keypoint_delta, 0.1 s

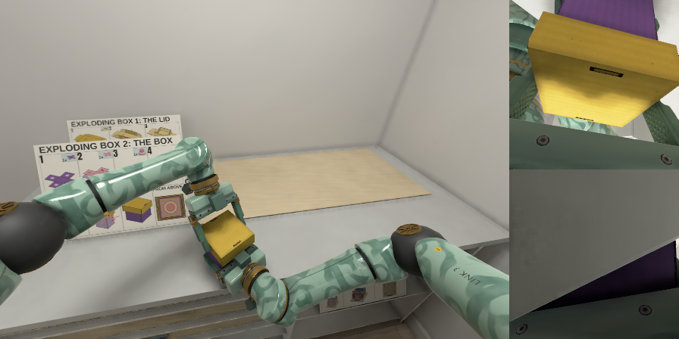R -90 494 334, -66 18 73, -74 1 -68, 90. L -75 413 319, 32 87 -37, 74 2 67, 99. Base. Camera 529, 0 56 83, 100 0 0

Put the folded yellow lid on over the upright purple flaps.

R500500500492500493506500506 L500502499496500497503500504 B500500500
